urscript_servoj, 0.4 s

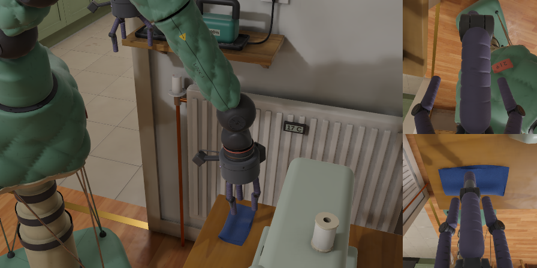R joints 46 30 17 92 -24 24 -10, 417 -542 815, 11 -1 -99, -28 -96 -3, 41. L joints -34 16 17 120 -25 41 56, 343 -11 1014, 0 0 -100, 0 -100 0, 102. Torso joints 252. Camera 12 -1178 1485, 36 76 -54, 90 -43 0
servoj([0.8035, 0.5299, 0.2919, 1.5997, -0.4140, 0.4108, -0.1811]) # right
rq_move(154) # right
servoj([-0.5996, 0.2810, 0.2902, 2.0997, -0.4423, 0.7237, 0.9699]) # left
rq_move(0) # left
set_torso([0.252])

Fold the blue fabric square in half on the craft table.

servoj([0.7726, 0.2865, 0.3160, 1.8310, -0.4467, 0.4067, -0.1202]) # right
